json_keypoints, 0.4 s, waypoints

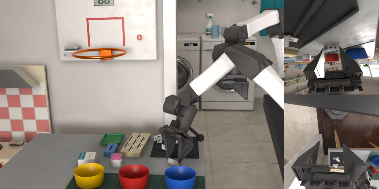R 268 -59 200, -4 -2 -100, -3 100 -2, 75. L 518 215 24, 34 58 -74, -86 50 0, 49. Camera 335 1395 603, 23 -93 -27, -97 -23 -3
{"right": {"points": [271.7, -56.5, 319.9, 268.8, -106.3, 200.8, 266.3, -11.3, 199.1]}, "left": {"points": [477.7, 145.0, 113.0, 488.3, 232.1, 24.2, 548.0, 197.4, 24.1]}}

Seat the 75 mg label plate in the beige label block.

{"left": {"points": [475.9, 145.6, 120.5, 489.8, 230.6, 31.9, 540.5, 200.9, 30.9]}}
